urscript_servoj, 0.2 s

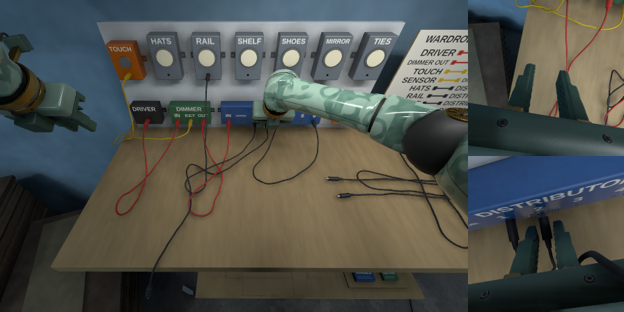R joints 92 15 -93 61 82 -72 75, 708 -104 60, 53 2 -85, -1 -100 -2, 19. L joints 139 66 -123 121 103 -80 78, 510 316 205, 52 0 -86, 0 -100 -1, 27. Torso joints 310. Base. Head 0 45. Camera 159 0 468, 71 0 -71, 0 -100 0
servoj([1.6038, 0.2598, -1.6248, 1.0601, 1.4264, -1.2573, 1.3078]) # right
rq_move(211) # right
servoj([2.4175, 1.1556, -2.1396, 2.1127, 1.7956, -1.3967, 1.3689]) # left
rq_move(192) # left
set_torso([0.310])
set_base([0.000, 0.000, 0.0000])
set_head([0.0017, 0.7860])

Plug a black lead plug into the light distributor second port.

servoj([1.6060, 0.2786, -1.6287, 1.1059, 1.4216, -1.2714, 1.3408]) # right
rq_move(197) # right
set_base([0.000, 0.000, 0.0001])
